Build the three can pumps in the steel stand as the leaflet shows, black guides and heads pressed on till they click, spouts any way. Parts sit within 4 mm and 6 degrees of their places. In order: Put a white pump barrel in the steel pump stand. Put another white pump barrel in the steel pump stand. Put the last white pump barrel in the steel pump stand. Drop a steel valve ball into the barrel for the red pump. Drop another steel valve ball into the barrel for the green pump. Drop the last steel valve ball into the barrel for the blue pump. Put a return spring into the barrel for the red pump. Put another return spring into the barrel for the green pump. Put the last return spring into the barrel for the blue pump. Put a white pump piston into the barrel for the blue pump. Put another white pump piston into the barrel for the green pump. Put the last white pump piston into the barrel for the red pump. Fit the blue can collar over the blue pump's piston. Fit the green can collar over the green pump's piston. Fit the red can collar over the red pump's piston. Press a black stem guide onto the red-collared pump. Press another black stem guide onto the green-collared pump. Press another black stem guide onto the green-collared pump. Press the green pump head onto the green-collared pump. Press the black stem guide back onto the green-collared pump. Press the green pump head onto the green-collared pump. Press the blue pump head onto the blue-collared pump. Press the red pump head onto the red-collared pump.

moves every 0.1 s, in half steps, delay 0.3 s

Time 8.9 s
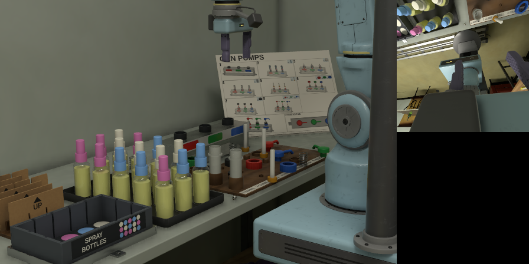C513 R517544629500600500563500578072e572464576

hold
B500496499
B500484495
B500470490
B501457487
B502449485
B502445483
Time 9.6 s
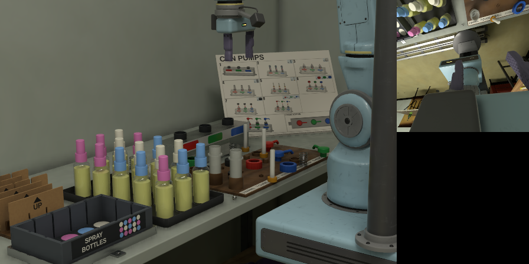C513 R522544635501600500564500577072e577464582

B502447483
B502455485
B503465489
B502480493
